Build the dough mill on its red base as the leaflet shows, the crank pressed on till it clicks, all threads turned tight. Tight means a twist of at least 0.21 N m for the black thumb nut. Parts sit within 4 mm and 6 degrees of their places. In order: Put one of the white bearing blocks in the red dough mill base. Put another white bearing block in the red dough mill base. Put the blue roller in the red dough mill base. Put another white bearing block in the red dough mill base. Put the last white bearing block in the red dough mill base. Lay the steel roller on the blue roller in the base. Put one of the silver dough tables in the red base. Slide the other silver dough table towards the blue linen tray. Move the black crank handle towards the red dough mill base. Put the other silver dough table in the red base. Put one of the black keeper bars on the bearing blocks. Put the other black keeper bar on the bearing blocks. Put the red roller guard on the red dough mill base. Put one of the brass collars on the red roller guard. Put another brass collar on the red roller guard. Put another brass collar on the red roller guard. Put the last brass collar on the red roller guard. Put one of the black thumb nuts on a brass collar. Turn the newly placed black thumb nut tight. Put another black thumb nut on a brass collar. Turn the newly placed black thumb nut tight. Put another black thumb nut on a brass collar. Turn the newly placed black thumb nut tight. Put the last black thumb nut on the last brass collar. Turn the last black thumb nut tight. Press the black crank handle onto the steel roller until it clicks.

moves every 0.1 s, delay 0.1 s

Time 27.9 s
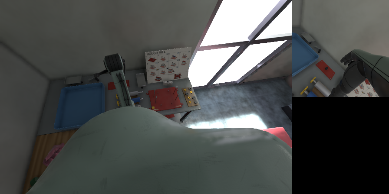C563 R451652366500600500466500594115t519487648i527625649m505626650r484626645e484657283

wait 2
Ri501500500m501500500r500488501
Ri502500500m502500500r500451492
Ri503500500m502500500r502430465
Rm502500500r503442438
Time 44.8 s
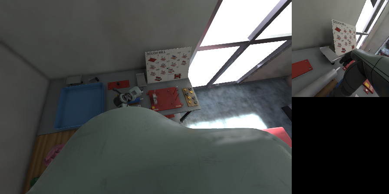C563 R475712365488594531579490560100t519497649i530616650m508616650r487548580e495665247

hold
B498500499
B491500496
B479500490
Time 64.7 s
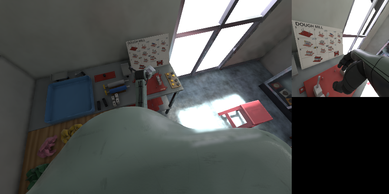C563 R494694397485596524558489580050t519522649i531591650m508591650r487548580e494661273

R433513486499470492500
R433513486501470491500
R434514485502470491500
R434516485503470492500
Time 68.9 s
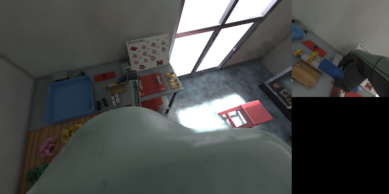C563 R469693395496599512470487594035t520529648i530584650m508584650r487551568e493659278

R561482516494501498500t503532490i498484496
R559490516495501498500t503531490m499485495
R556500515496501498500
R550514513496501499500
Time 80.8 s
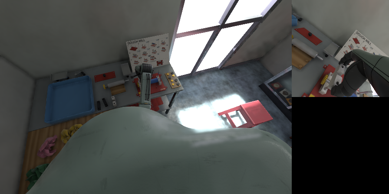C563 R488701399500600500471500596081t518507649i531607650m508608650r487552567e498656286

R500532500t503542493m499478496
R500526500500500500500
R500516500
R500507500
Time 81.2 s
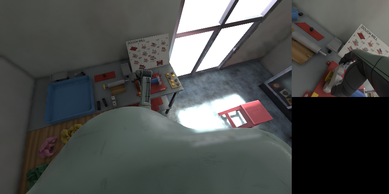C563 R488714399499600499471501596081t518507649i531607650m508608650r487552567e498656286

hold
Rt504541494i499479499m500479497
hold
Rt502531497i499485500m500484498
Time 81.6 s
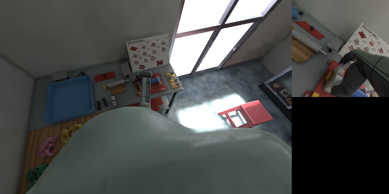C563 R488715399499600500471500596082t519506649i531607650m509608650r487552567e498657285

Rt500511500i499495500m499495500
Rt499500500i499500500m499500500
Rt499500500i500501500m500501500
Rt499500500
Ri500501500m500501500
Rt500498500i500503500m500503500
Rt501493500i500508500m500507500r500499504
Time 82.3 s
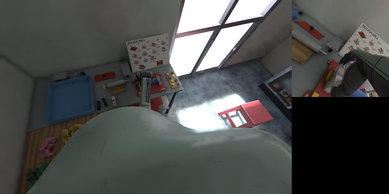C563 R488715399500600500471500596088t518503649i531610650m508610650r487552567e498657285

Rt501490500i500509500m500508500r500497507
Rt501494500i500505500m500505500r500497509
Rt501499500m500501500r500498507
Ri500498500m500498500r500500505
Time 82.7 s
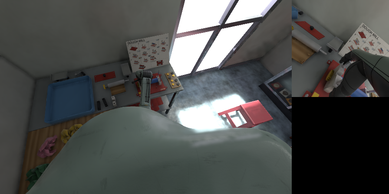C563 R488715399500600500471500596104t519495649i531618650m508617650r487548575e498657285

R500498500i500497500r500500503
R500487500t500501500m500499500
R499473499500501500500r500500501
R493461494500505500500
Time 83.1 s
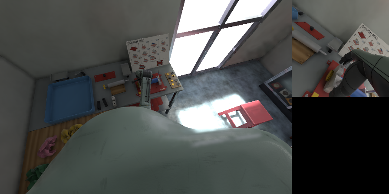C563 R488711399500600500471500596100t519497649i531615650m508616650r487548579e498657285

R486457488499510500500
R477468481499517500500
R469483475500523500500
R466495473500525500500
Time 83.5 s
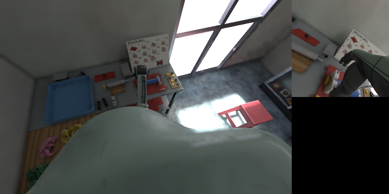C563 R478695391499600500496500600100t519497649i531615650m508616650r487548579e493659278

R467504473499526500500
R468511473499525500500
R467513474500525499500
R467515474500525499500
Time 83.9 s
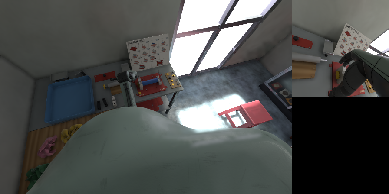C563 R464698379499600501535499594100t519497649i531615650m508616650r487548579e487661270

R468517473499525500500
R467519473499525500500
R466520473499526500500
R465521472499526500500
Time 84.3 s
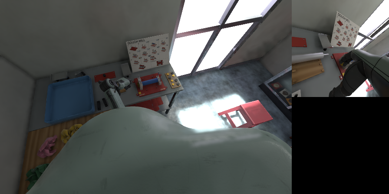C563 R451705369500600501564499577100t519497649i531615650m508616650r487548579e479660270

R464523471499527500500
R464524471499527500500
R467524474498524500500
R475522480498518500500
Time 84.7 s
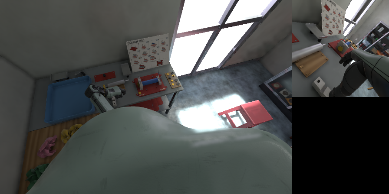C563 R436715356500600502590499544100t519497649i531615650m508616650r487548579e467656276

R485517488498512500500
R494509494
hold
hold
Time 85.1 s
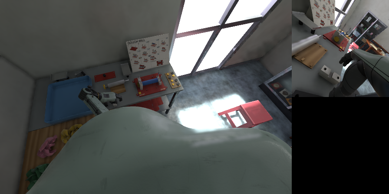C563 R430721352501600501595499530100t519497649i531615650m508616650r487548579e463653278

hold
Rt500503500i500498500m500497500
Rt500506500i500495500m500494500
Rt500509500i500492500m500491500
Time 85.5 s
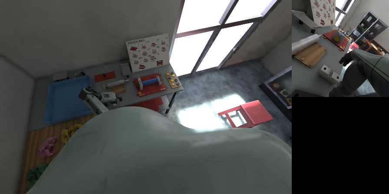C563 R430721352501600500595499531096t519499649i531614650m508614650r487548579e463653278

Rt500510500i500490500m500490500
Rt500511500i500490500m500489500
Rt500511500i500489500m500489500
Rt500510500i500489500m500489500
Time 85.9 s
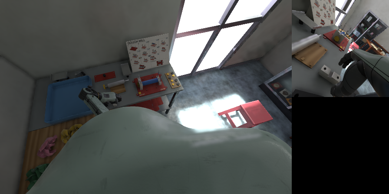C563 R430721352501600500595499531071t520511649i531602650m508601650r487548579e463653278

Rt500509500i500489500m500489500
Rt500509500i500490500m500489500
Rt500509500i500495500m500495500
Rt500502500i500495500m500496500
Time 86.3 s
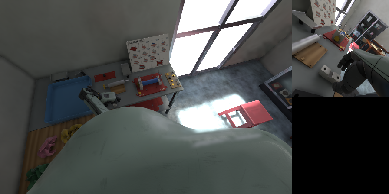C563 R430721352501600500595499531045t520523649i531588650m508587650r487548579e463653278

Rt500503500
Rt500505499i500496499m500496499
Rt500501500i500499500m500499500
Rt500501500
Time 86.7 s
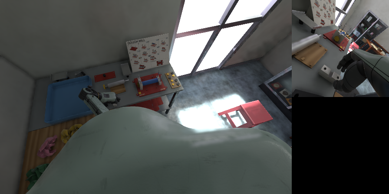C563 R430721352501600500595499531036t520528648i531583650m508583649r487548579e463653278

hold
hold
R500508500
R501515499
R501515499
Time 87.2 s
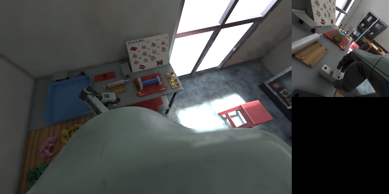C563 R430725351501600500595499531037t520528649i531584650m508584650r487548579e463653278

R500512500500500501500
R500507500
hold
hold
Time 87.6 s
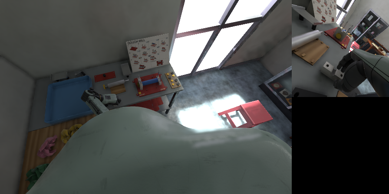C563 R430728351500600500595500531037t520528649i531584650m508584650r487548579e462653279

Rt500502500i500497500m500498500
Rt500505500i500494500m500495500
Rt500508500i500491500m500491500
Rt500510500m500490500
Rt500506500i500494500m500495500
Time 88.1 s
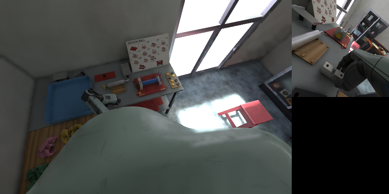C563 R430728351500600500595500531022t520535649i531576650m508576650r487548579e462653279

Rt500500499i500498499m500499499
Rt501515495i499491497m500493496r500500498
Rt503531488i498484494m499486493r500500496
R500497500t505541482i497480492m499481491
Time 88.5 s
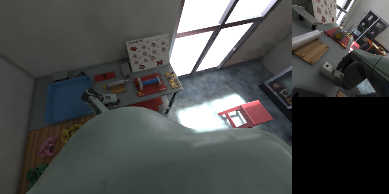C563 R430728351500600500595500531019t520536648i531574650m508574649r487548578e462653279

R501486501t505539483r500500496
R504473503i496479492m499480491r500500497
R516461509r500500497
R530455515r500501497
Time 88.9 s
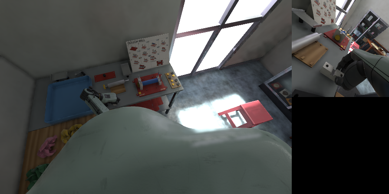C563 R434717353500600500595500531017t520538648i531574650m510574649r487549573e466655278

R541458522
R549466526r500501497
R553472529
R555475530500501499500r500501497
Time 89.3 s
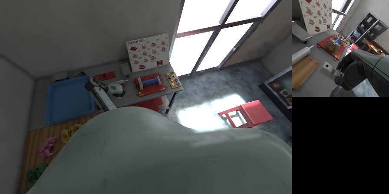C563 R451702362499600500595501531017t520537648i530574650m510574649r487550570e473656280

R556478530
R557479531
R557479531t506539483r500501499
R557478531
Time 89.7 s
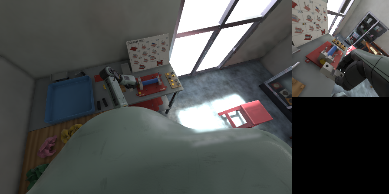C563 R479691377499600499595501530017t520537648i531574650m510574649r487551567e481655286

R557478531501501499500
R557478531
R557479531
R557481531
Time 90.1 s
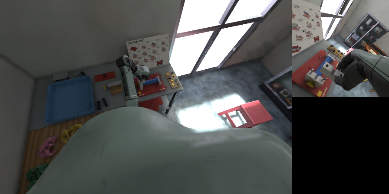C563 R501683389499600499596501529017t520537648i531574650m510574649r487551567e489651297

R557485532
R557492531501501500500
R549506527
R538520521
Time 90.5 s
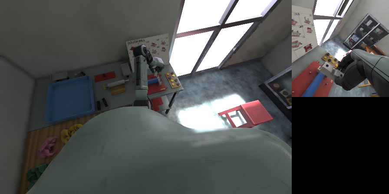C563 R526679402499600499596502529017t520537648i531574650m510574649r487551567e498643308

R522526513
R509524505
R501514502
R499505500
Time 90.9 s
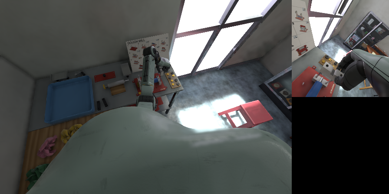C563 R535689406499600499596501529017t520537648i530574650m510574649r487551567e501642309

hold
R500500500
hold
R500501500502500499500
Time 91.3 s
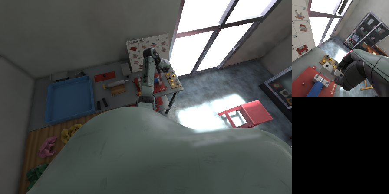C563 R535689407499600500596501529017t520537648i530574650m510574649r487551567e501643309

R500503499503500499500
R500510499
R500515500501500500500
R500517500
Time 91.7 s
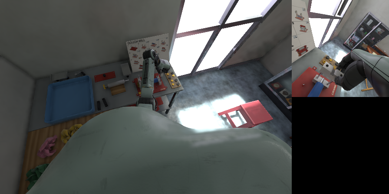C563 R535693407500600502596499529017t520537648i530574650m510574649r487551567e501644307

R500515500
R500509500
hold
hold
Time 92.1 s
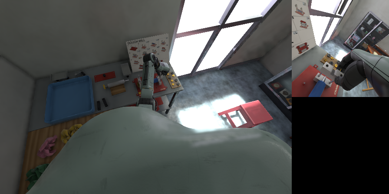C563 R535698407500600502596499529017t520537648i530574650m510574649r487551567e500644307

hold
hold
R500511500
R500522499
R500529500
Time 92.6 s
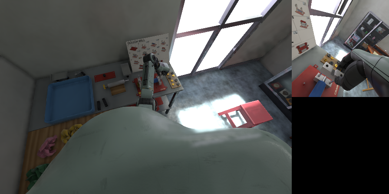C563 R535701407500600502596499529017t520537648i530574650m510574649r487551567e501644307

R500531500
R500525500
R500516500
R500507500
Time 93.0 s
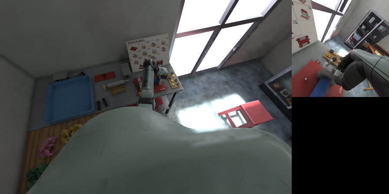C563 R535713407500600502596499529017t520537648i530574650m510574649r487551567e501643308

hold
hold
hold
R500501500t504530489i498485495m497485494
Rt501510497i499495498m499495498
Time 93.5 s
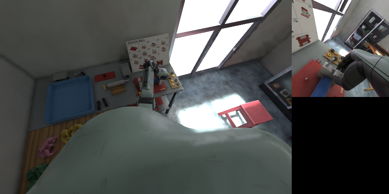C563 R535714407500600503596499529018t520537648i531574650m509574649r487551567e501643308

Rt500499500i500501500m501500500
Rm501500500
Ri500501500m501501500
Rt500500499
Rt500498500i500503500m500503500
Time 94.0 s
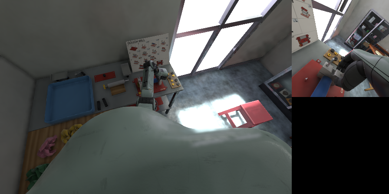C563 R535714407500600503596499529022t520535648i531576650m510576650r487551567e501644308

Rt500494500i500507500m499507500r500499504
Rt500491501i500510500m498510500r500498506
Rt500490501i500510500m499511500r500499507
Rt500492500i500509500m499509500r500499507
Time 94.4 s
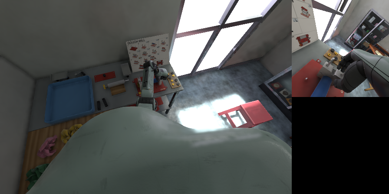C563 R535715407500600503596499529041t520526649i531586650m509586650r487550573e501644308

Ri500505500r500499506
Rr500499504
Rt500499500r500499502
Rr500500501
hold
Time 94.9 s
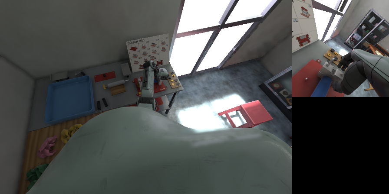C563 R535715407500600503596499529051t520521648i531591650m508591650r487548579e501644308

R500498500
R500487500
R499474499
R498460499500499500500
R493453500500497500500
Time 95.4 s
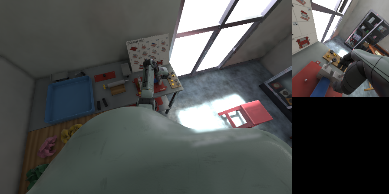C563 R535704407500600503596499529051t520521648i531591650m508591650r487549579e500645306

R479458500499491500500
R462471499499484500500
R447485499499477500500
R437496498499473500500
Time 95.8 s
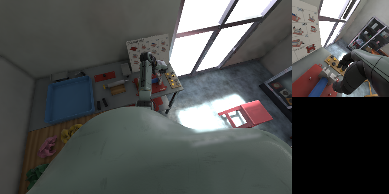C563 R519690406500600503586499550051t520521648i531591650m508592650r487549579e496648301

R434504498499472500500
R434510498499472500500
R435512499499471500500
R435513499499471501500
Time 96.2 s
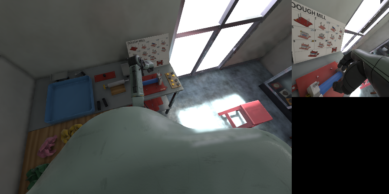C563 R494693406500600501562499578051t520521648i531591650m508592650r487549579e489652294

R434513498500472501500
R434513498500472501500
R434513498500472501500
R435513499500472501500
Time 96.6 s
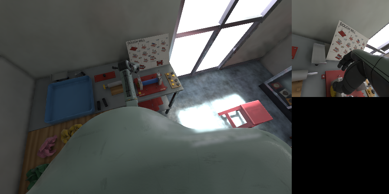C563 R466698405501600500524500597051t520521648i531591650m508592650r487549579e483653292

R436517499500472500500
R438522498500473500500
R445529498500476501500
R455534499500481502500
